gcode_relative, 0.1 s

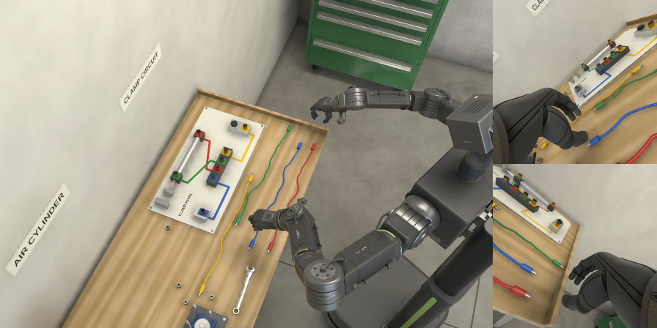R 593 -55 106, 5 2 -100, 96 26 6, 26, tips 13 20 104, 20 59 106, 5 58 105, -9 34 56, -18 33 50. L 421 407 130, 12 4 -99, -88 -45 -13, 26, tips 13 -20 105, 20 -59 106, 5 -59 105, -8 -34 55, -18 -33 50. Base. Camera -49 884 1600, 39 -34 -85, -68 -74 -1

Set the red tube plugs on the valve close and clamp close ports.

T1 G91 G1 X-6.0 Y10.7 Z-11.6 A-2.6 B-0.1 C1.6 S26.1
T2 G91 G1 X-8.8 Y1.2 Z-17.1 A1.5 B2.4 C-1.0 S26.0
